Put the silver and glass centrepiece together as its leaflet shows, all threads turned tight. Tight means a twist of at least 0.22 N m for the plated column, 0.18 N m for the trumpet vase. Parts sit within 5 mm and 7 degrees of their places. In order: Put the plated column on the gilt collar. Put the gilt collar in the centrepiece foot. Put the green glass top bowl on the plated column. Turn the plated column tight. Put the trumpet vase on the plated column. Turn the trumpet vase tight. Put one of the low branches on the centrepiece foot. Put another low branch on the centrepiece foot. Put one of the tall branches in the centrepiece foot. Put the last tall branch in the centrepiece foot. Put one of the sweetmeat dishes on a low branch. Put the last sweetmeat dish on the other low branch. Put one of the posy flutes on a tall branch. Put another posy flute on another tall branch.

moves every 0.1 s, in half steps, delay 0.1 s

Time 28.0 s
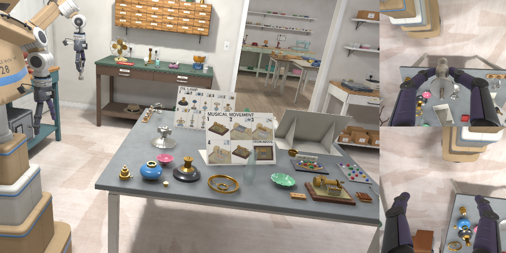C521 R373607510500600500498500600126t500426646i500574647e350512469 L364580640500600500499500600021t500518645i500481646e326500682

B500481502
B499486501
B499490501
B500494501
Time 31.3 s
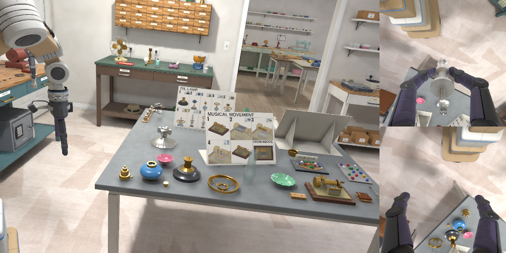C521 R402607475500600500449500586126t500426646i500574647e404512426 L330580583500600499450501586021t500518645i500481646e278500599

B504463536
B505457542
B506453547
B507448552
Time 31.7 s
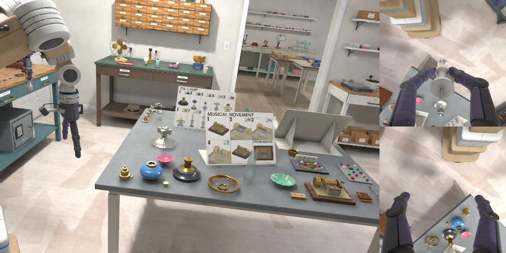C521 R412607473500600500441500581126t500426646i500574647e418512424 L329580573500600500441500581021t500518645i500481646e276500584

B507442557
B508438560
B509434564
B510431568
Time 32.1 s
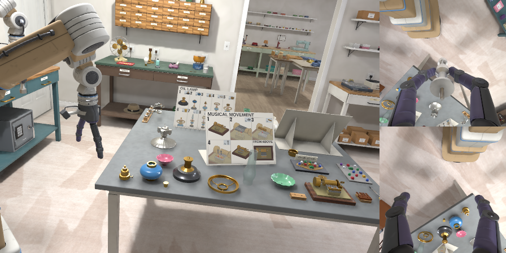C521 R427607473500600500428500570126t500426646i500574647e441512426 L329580558500600500429500570021t500518645i500481646e275500560

B510430570
B510428571
B510425574
B511424575
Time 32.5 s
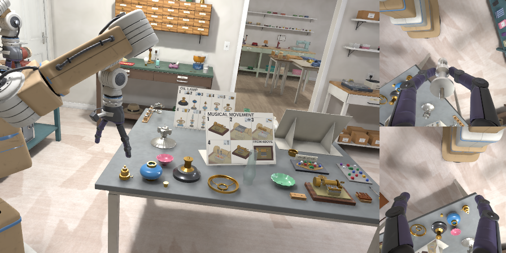C521 R446607476500600500416500554126t500426646i500574647e469512433 L333580540500600500416500555021t500518645i500481646e279500531

B511425573
B511425574
B510427572
B510430569
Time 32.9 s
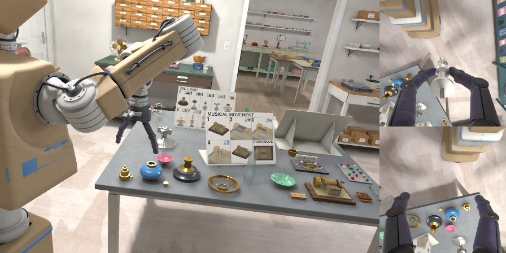C521 R465607484500600500406500534126t500426646i500574647e497512447 L341580521500600500406500535021t500518645i500481646e290500501

B510431568
B509435564
B508437562
B508441558
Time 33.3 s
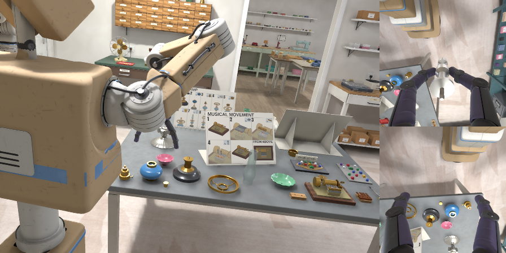C521 R481607494500600500401500516126t500426646i500574647e519512464 L352580506500600500401500516021t500518645i500481646e305500477

B507446553
B506451548
B505457542
B504463536
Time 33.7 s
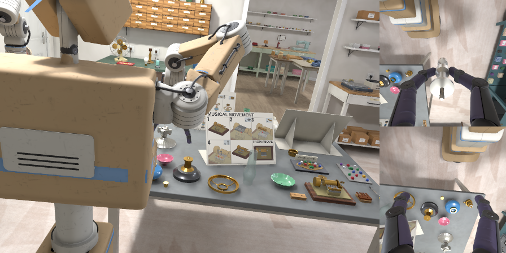C521 R492607504500600500400500500126t500426646i500574647e534512480 L362580496500600500400500500021t500518645i500481646e321500460

B503470530
B502476523
B502482517
B501489511
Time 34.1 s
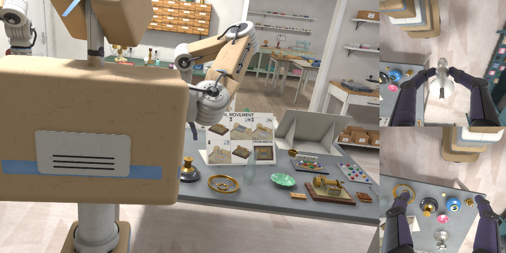C521 R497607511500600500400500491126t500426646i500574647e541512491 L369580491500600500400500491021t500518645i500481646e331500451

hold
B500496501
B500491501
B500483503
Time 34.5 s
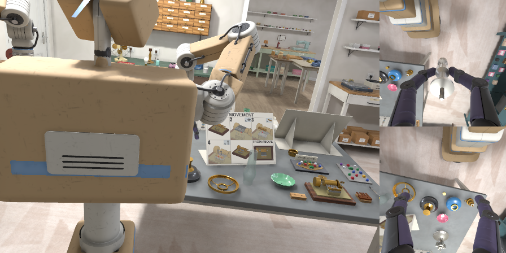C521 R498607512500600500401500489126t500426646i500574647e543512493 L370580490500600500401500489021t500518645i500481646e334500449

B501477504
B501470505
B500463506
B500457507
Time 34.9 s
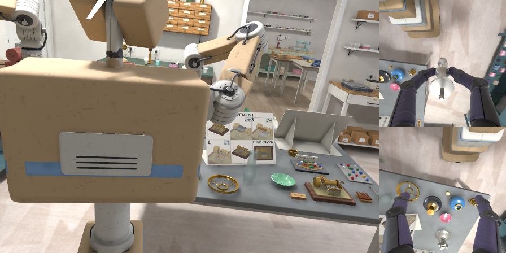C521 R506607514500600500401500488126t500426646i500574647e552512496 L379580490500600500401500488021t500518645i500481646e343500449

B501452508
B501446509
B501442509
B501437510
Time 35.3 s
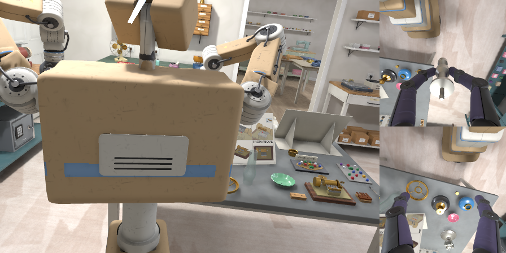C521 R524607518500600500401500485126t500426646i500574647e570512501 L397580491500600500401500486021t500518645i500481646e362500449

B501433511
B501431512
B501427512
B501425512
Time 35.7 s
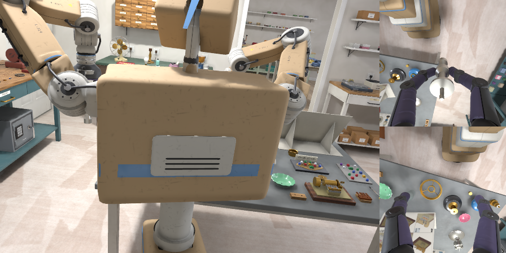C521 R548607524500600500402500482126t500426646i500574647e594512508 L422580493500600500401500483021t500518645i500481646e388500450

B502424512
B502423513
B501424513
B501426512
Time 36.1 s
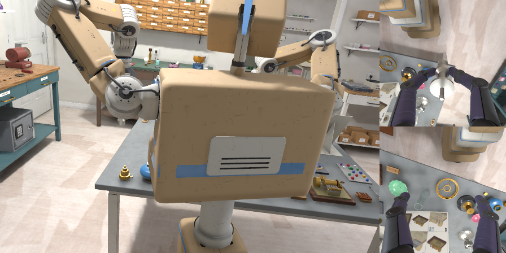C521 R576607532500600500402500478126t500426646i500574647e623512518 L451580497500600500402500479021t500518645i500481646e419500453

B501425512
B501429512
B501433511
B502434511
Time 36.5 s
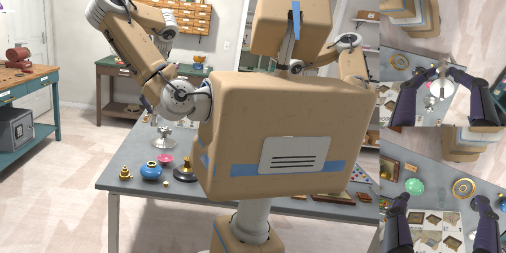C521 R603607541500600500403500475126t500426646i500574647e649512528 L479580501500600500403500476021t500518645i500481646e448500455

B502437511
B501442510
B500449508
B500452508
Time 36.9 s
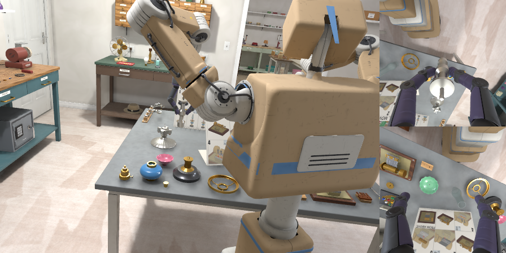C521 R625607549500600500404500472126t500426646i500574647e672512538 L503580506500600500404500473021t500518645i500481646e473500459

B501459507
B501465506
B500471505
B500479503
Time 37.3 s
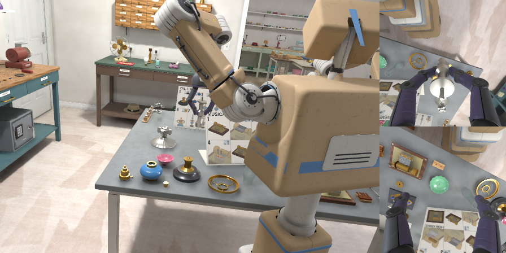C521 R640607555500600500405500470126t500426646i500574647e687512545 L518580509500600500404500471021t500518645i500481646e490500462

B500486502
B500492501
hold
hold
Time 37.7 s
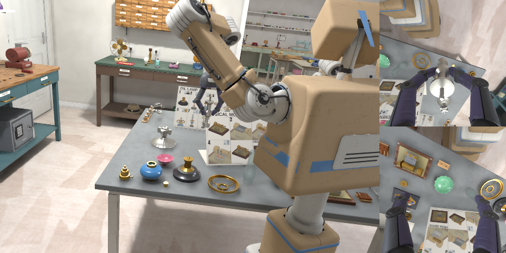C521 R645607557500600500405500469126t500426646i500574647e693512547 L524580510500600500405500470021t500518645i500481646e496500463

hold
hold
hold
B501500500
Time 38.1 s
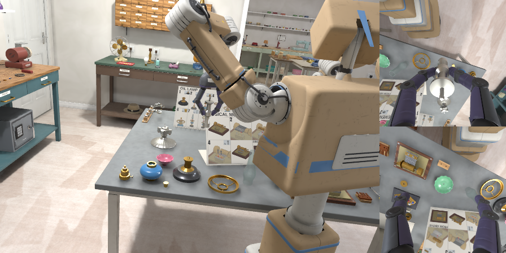C521 R645607557500600500405500470126t500426646i500574647e693512547 L524580510500600500405500470021t500518645i500481646e496500463

B507498503
B515495507
B520493509
B519494508
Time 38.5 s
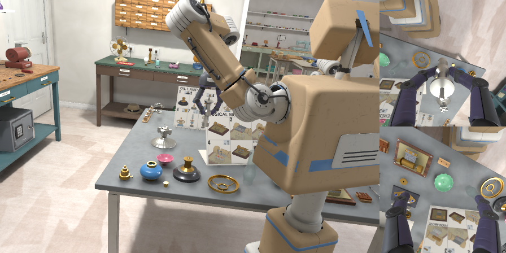C521 R644607561500600500405500468126t500426646i500574647e692512551 L523580513500600500405500469021t500518645i500481646e496500465

B512496505
hold
hold
hold
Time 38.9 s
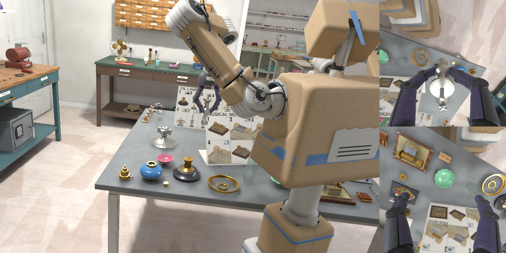C521 R643607567500600500406500467126t500426646i500574647e691512558 L523580517500600500405500468021t500518645i500481646e496500468

hold
hold
hold
hold
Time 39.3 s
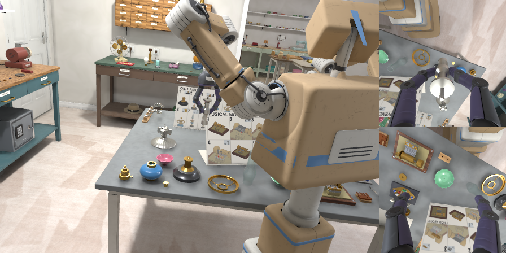C521 R642607567500600500406500467126t500426646i500574647e691512558 L523580517500600500405500468021t500518645i500481646e496500469

hold
R518516505500502500500t500509500i500491500
R538536516500506500500t500512500i500488500e527536515
R555554524500508500500t500511500i500489500e545560520
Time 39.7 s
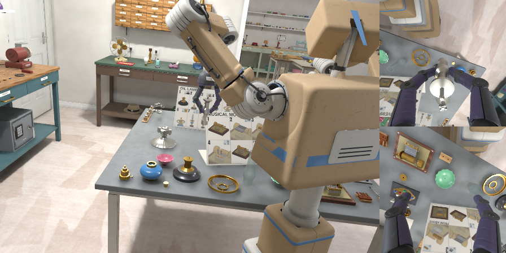C521 R645610568500600500405500468120t500431647i500568647e692513558 L523580516500600500405500468021t500518645i500481646e496500469

R567564528500510500500t500508499i500490499e555572517
R571568529502512499500t500506500i500489500e555572511
R574570531502512499500t500505500i500489500e551566504
R571570529502510499500t500506500i500490500e549564498
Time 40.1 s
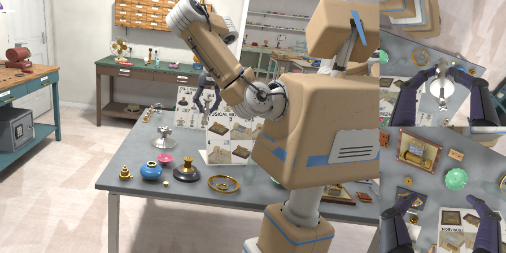C521 R658624574500600499403500476095t500442646i500554647e703526562 L523580517500600500405500468021t500518645i500481646e496500469

R569570530502510499500t500507500i500496500e544562495
R572570531502512499500t500508500i500496500e543564491
R572570531502512499500t500499500i500495500e535560490
R570570532502510499500t500507500i500480498e530558489
